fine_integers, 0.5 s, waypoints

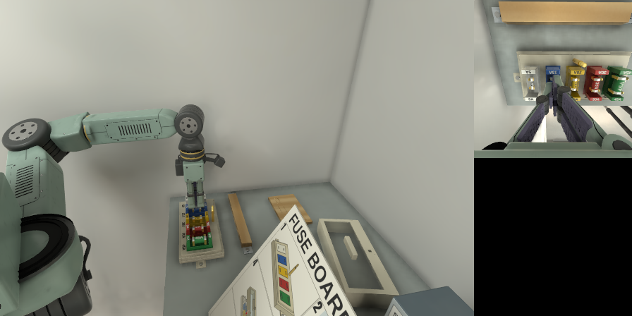R 575 175 68, 0 0 -100, -42 -91 0, 0. Base. Camera 317 -375 524, 52 72 -46, 81 -58 2
57516,17540,6755,30672,-6667,31,0,0,0,0

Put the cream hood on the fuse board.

60804,12490,11397,31190,-3669,83,3000,1,2,0
